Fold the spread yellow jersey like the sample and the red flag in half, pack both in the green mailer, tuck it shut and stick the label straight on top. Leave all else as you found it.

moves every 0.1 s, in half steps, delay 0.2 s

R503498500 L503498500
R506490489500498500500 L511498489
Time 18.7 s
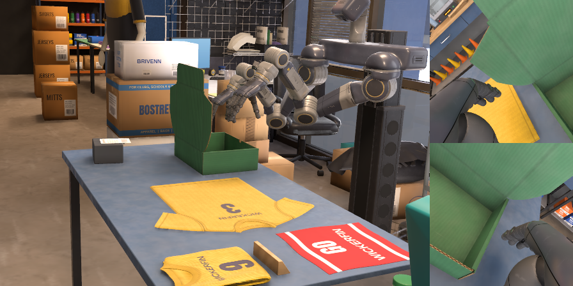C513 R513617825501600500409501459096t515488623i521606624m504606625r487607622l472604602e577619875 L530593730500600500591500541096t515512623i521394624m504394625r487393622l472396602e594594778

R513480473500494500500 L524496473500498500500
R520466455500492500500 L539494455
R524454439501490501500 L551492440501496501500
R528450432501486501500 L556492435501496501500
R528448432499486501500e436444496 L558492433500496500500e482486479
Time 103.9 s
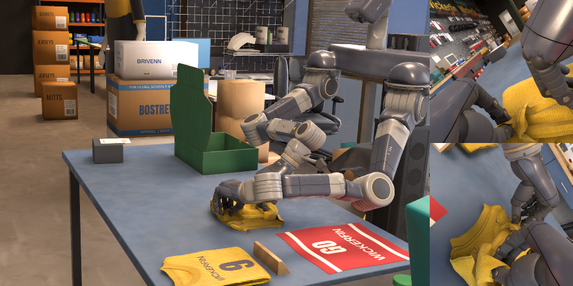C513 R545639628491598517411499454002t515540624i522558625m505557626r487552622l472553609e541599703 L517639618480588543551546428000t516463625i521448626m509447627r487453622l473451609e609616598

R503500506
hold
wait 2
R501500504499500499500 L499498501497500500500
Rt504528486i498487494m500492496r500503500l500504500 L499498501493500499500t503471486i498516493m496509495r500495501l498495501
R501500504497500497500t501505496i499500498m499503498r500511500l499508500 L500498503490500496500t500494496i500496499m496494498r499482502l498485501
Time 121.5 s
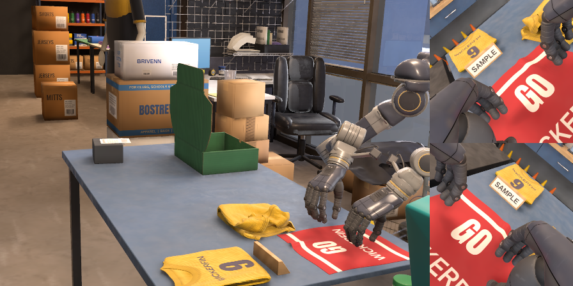C513 R584636601506599489422498437034t514522625i521571626m504571625r488572621l472573609e605614697 L598636567496599512599502516034t515478624i521429625m504429625r487427621l472426609e686629540

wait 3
R503500500 L501498499
L503498497
hold
R501498499 L503500500
hold
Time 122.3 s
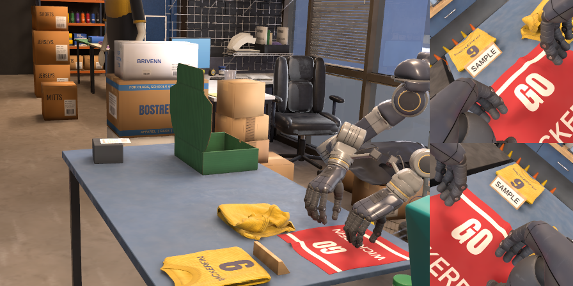C513 R584636601506599489422498437034t514522625i521571626m504571625r488572621l472573609e605614697 L598636567496599512599502516034t515478624i521429625m504429625r487427621l472426609e686629540

hold
R501504501 L501504501
R503510503 L501510501
R503518503 L501516501
R501522501e506502506 L503520503
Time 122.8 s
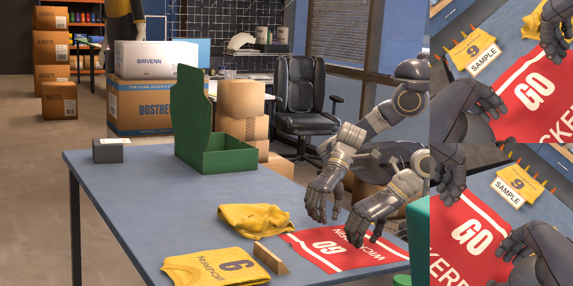C513 R584636601506599489422498437034t514522625i521571626m504571625r488572621l472573609e606614697 L598637567496599512599502516034t515478624i521429625m504429625r487427621l472426609e686629540

R501522501 L503522503
R501520501 L501522501
R501518501 L501518501
R501514501 L501512501
L501506501
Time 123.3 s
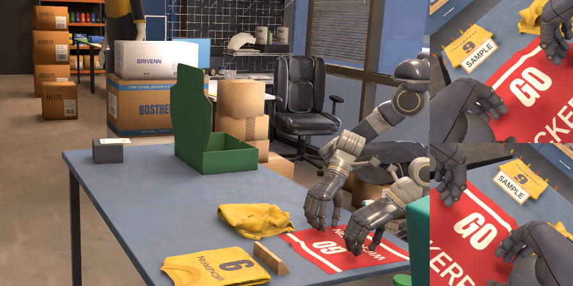C513 R584643601506599489422498437034t514522625i521571626m504571625r488572621l472573609e609617699 L598643568496599512599502516034t515478624i521429625m504429625r487427621l472426609e690632545

hold
hold
hold
R503502500 L501502501
R503508500 L501506501
R503510500 L501506501
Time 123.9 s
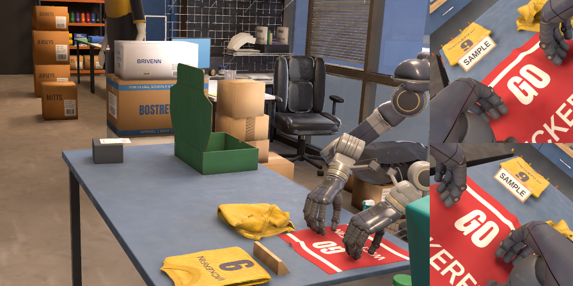C513 R584644601506599489422498437034t514522625i521571626m504571625r488572621l472573609e609617699 L598644568496599512599502516034t515478624i521429625m504429625r487427621l472426609e691633546

R503506500
R503506500501500499500 L503500500
Rt501500500 L503502500
L500502500
L500502500
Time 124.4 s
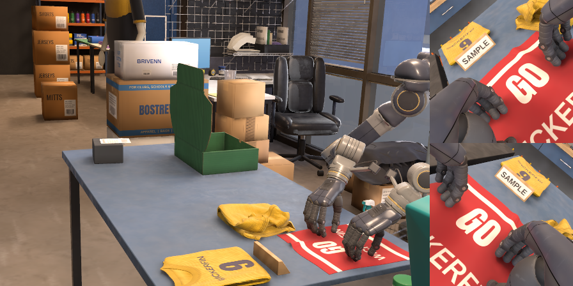C513 R584645601506599489422498437034t514522625i521571626m504571625r488572621l472573609e610618699 L598645568496599512599502516034t515478624i521429625m504429625r487427621l472426609e691633546

Rm500501501 L501504501
hold
Lt500499501m500498501
Lt500498500m500500501r500506500l500506500
Rt501499500 Lt500493499i500503500m500501500
Rt501499499 L500506500t500492499i500504500m500503500r500506500
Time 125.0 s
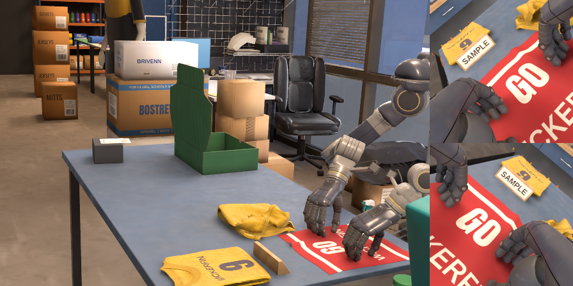C513 R584646601506599490422498437034t515522625i521571626m504571625r488572621l472573609e610617699 L598645568496599512599502516034t515478624i521429625m504429625r487429621l472427609e692633547

Rm500502501 Lt500495499i500503500m500502500l500502500
L503504500499500499500t500499500r500502500l500502500
Lm500501500r500502500l500503500
Rt500500501 Lt500502500
Rt499503501i500494500m500496501r500496500l500495500 Lt500493499i500504499m500503500r500502500
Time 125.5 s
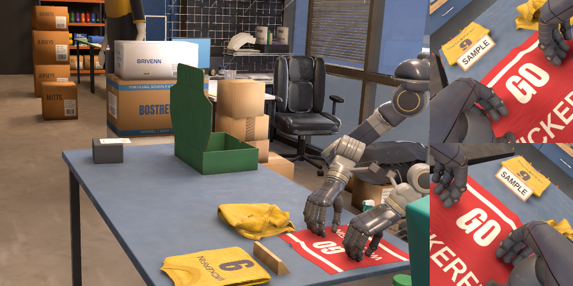C513 R584646601506599489422498437034t516522624i521571626m504571625r488572621l472573609e610618699 L598646568496599511599502516025t515472623i521432625m504431624r487435621l472433609e692633547

R503506500 Lt502480494i500511497m500506499
Rt500505500i500494500m500495500r500496500l500495500 Lt503468487i499517495m500509498
Rt500506500i500494500m500495500r500496500l501494500 L501504501t503471486i499516494m500510497r500502500l500502500
Ri500494500m500495500r500496500l501494500 L501504501t502481491i499513496m500509498r500503500l500504500
Rt500505500i500494500r500496500l500494500 Li500515495r500504501l500504500
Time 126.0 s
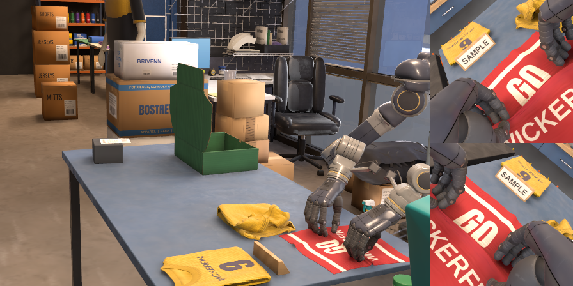C513 R584646601506599489422498437026t515524625i521565626m504566625r488568621l472568610e610618699 L598646568496599511599502516000t517454618i521441623m504439623r487437621l472434609e692633547

Rt500505500i500494500m500496501r500496500l500494500 Lm501507498r500503501l500504500
R500506503500500500500t500505500i500494500m500496501r500496500l500494500 Lt503484491i499518493m501507498r500504501l500504500
Rt499505500i500494500m500496501r500496500l500494500 Lt502485492m500506499r500503500l500504500
Rt499506500i500493500m500496501r500496500l500494500 Lt503484491i499517493m500505499r500503500l500504500
Rt499506500i500493499m500496501r500496500l500494500 L503506500t504483491i500518493m500505499
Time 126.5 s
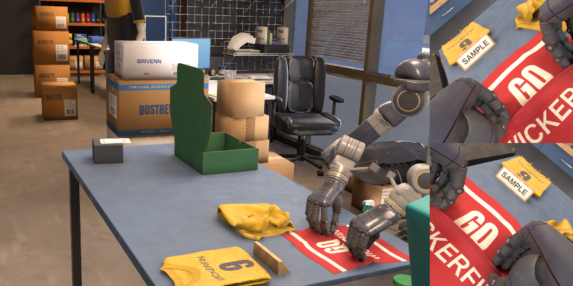C513 R584646601506599489422498437009t516532625i521555626m504558625r488561621l472557610e610618699 L598646568496599511599502516000t515448617i520443624m504446622r488445621l472441609e691633547

R501508501t500506499i500493498m500496500r500496500l500494500 Lm500505498r500502501l501503500
Rt500506499m500496500r500496500l500495499 L503504500t503482490i499519492m500505498
Rt500507499m500496500r500496500 Lt504481489i500520492m500505498r500502501l500502500
R500506503t500502499i500499499m500501500r500495500
Rt501516494i499491496m500497498r500492500 Lm501504499l500502500
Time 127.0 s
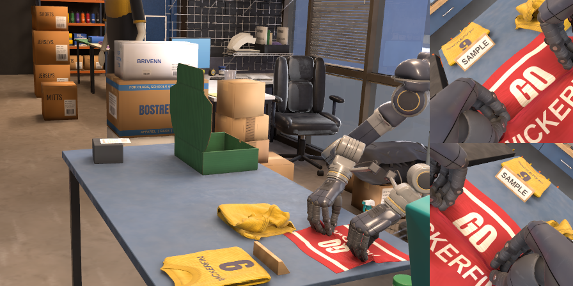C513 R584646601506599489422498437000t515536625i521550626m504553625r488556621l472550609e610618699 L598646568496599511599502516000t516447618i523444624m504449622r488448621l473445609e692633547

Rt503530486i498482492m500493496 Lt503489494i495509496m501505499r499500501l500502500
R501500501500500500500t505540479i497477489m500490495 L501500501500500500500t499520511i497492505m500497504r499502501l500503500
Rt505539479 Lt499518511i498495504m500499503r500503501l500504500
R500500500i498477489 L501500499t502517510m500502502
Lt501514508i500503500m500503501
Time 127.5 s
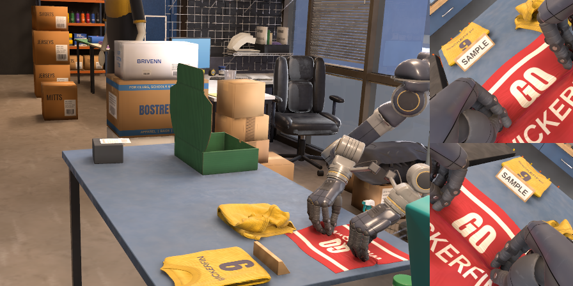C513 R584645601506599489423498437000t515539624i521551626m503553624r488547621l472549609e610618699 L597646568496599511599503516000t514440616i521449625m504451624r487452622l472449609e691633547

Lt501513507
Li499505499
Lt502508503i498507498m501503499
Lt504494496i497515494m502507497
Lt505481487i496523489m502511494
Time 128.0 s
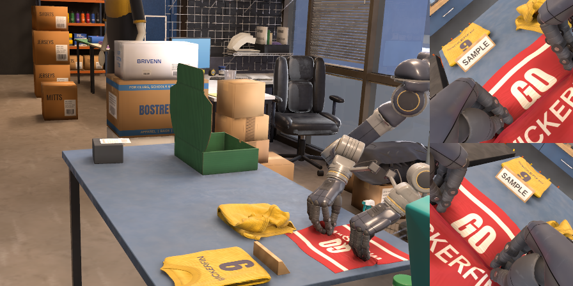C513 R584645601506599489423498437000t515539625i521550625m503553624r488547621l472549609e610618699 L597645568496599511599503516000t514442619i523447627m503452625r488453622l472451609e691633546

Lt506479486i496524488
Li496522489
Lt506481487i497519490
hold
Lt506482488
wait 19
L503498500500502500500t506484489i497517491m502509495r499499500l500499500
L503492500497502500500t504500499i499505497m501499499r499492501l499493501
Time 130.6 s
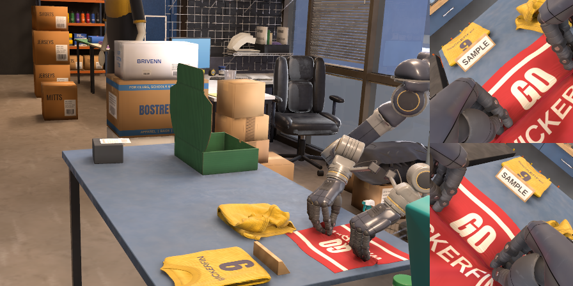C513 R584645601507599489422498437000t513541624i521550625m503551623r488547621l472549609e610618699 L597646568496599511599503516000t513439617i521452624m503454624r488453622l472451609e691633547

L503484500497504500500t503523506i500486501m500484501r499477503l498481501
L503478500497506500500t502538508i500477502m501475502r500476500l499479500
L504482499494508500500i499478502m500480502r501484499l501482499
L503486500494508500500i500479503m499481503r501493498
L504492501496506501500t502529506i500483502m501490501r500496499l501495499
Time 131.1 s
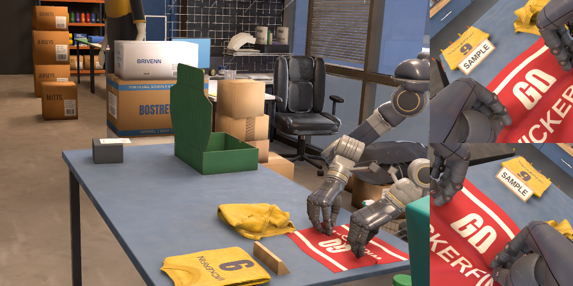C513 R584645601507599489422498437000t513541624i521550625m503551623r488547621l472549609e610618699 L598642568496600508599503512000t514443615i521449622m503442624r487432623l471432610e690632544

L504496501496506501500i500495500
L503498500497508500500t500504500
L503498500497508500500
L503498500496506501500
L504498501496506501500
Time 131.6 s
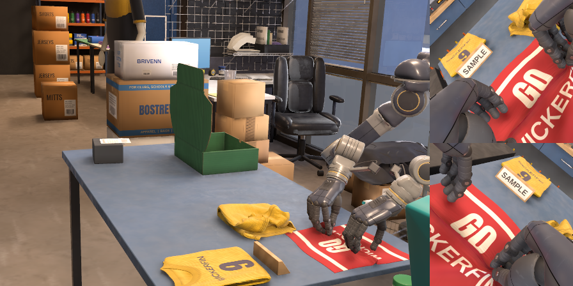C513 R584645601507599489422498437000t513541624i521550625m503551623r488547621l472549609e610618699 L598641568496600504600503504037t515479624i521427626m504427626r487426622l472425609e689631542

L504498501496508501500
L504498501494508500500
hold
L503500503500504500500
L503500500500502500500
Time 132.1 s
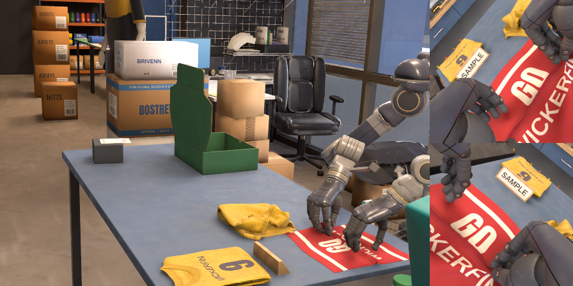C513 R584645601507599489422498437000t513541624i521550625m503551623r488547621l472549609e610618699 L599640567496600500600504498037t515479624i521427626m504427626r487426622l472425609e689630541

hold
L501498501
hold
L501500501
L501508501
L501514501
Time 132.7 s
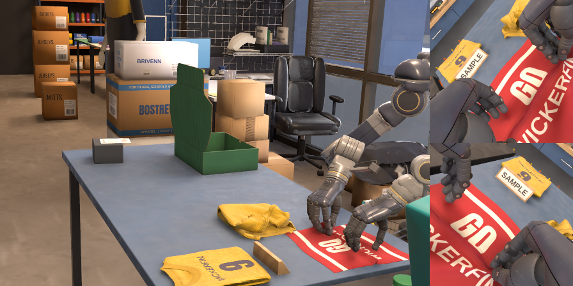C513 R584645601507599489422498437000t513541624i521550625m503551623r488547621l472549609e610618699 L599640568496600500600504497037t515479624i521427626m504427626r487426622l472425609e689630541

L501516501499502501500
L501516501
hold
hold
hold
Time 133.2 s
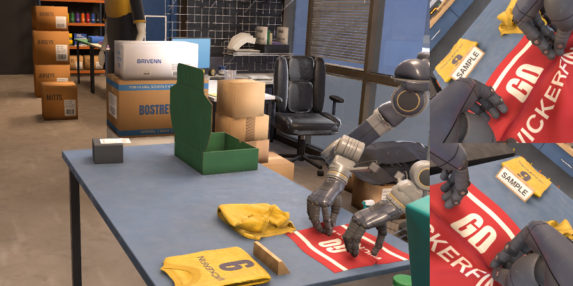C513 R584645601507599489422498437000t513541624i521550625m503551623r488547621l472549609e610618699 L599644568496600500600504496037t515479624i521427626m504427626r487426622l472425609e691632544

L501502499
L500508500
L501508501
hold
hold
L501504501t501500500
